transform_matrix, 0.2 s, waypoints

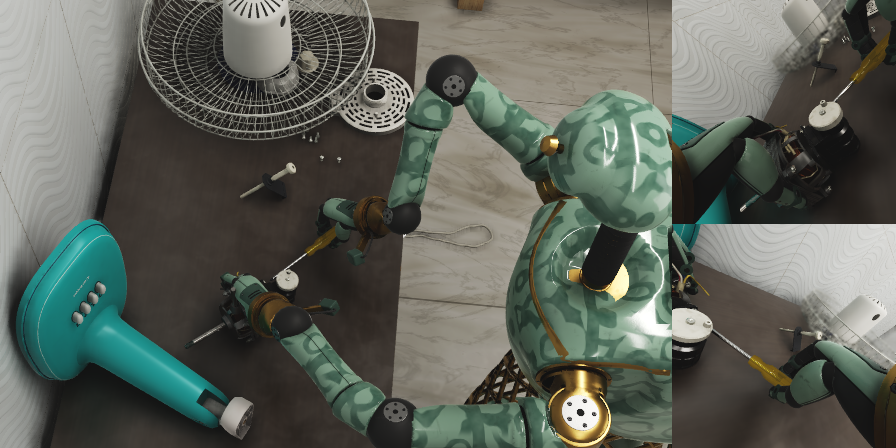R 421 -175 39, 18 10 -98, 70 -71 5, 2, tips 12 31 105, 17 46 105, 4 45 105. L 532 -35 49, 12 -12 -99, -69 71 -17, 70, tips 4 1 104, 19 -84 106, 4 -81 105. Camera 373 714 1615, 2 -50 -86, -100 -9 3
right matrix: 0.689 0.702 0.178 0.421 0.697 -0.710 0.103 -0.175 0.199 0.053 -0.979 0.039; gripper: 0.002; thumb: 0.012 0.031 0.105; index: 0.017 0.046 0.105; middle: 0.004 0.045 0.105
left matrix: -0.716 -0.688 0.118 0.532 -0.698 0.706 -0.119 -0.035 -0.001 -0.167 -0.986 0.049; gripper: 0.070; thumb: 0.004 0.001 0.104; index: 0.019 -0.084 0.106; middle: 0.004 -0.081 0.105

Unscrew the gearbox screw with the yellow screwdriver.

right matrix: 0.710 0.696 0.108 0.420 0.675 -0.716 0.179 -0.175 0.202 -0.055 -0.978 0.039; gripper: 0.000; thumb: 0.014 0.036 0.103; index: 0.017 0.042 0.104; middle: 0.004 0.046 0.105
left matrix: -0.716 -0.686 0.126 0.531 -0.698 0.705 -0.125 -0.036 -0.003 -0.178 -0.984 0.047; gripper: 0.056; thumb: 0.015 -0.047 0.094; index: 0.017 -0.054 0.107; middle: 0.003 -0.064 0.104
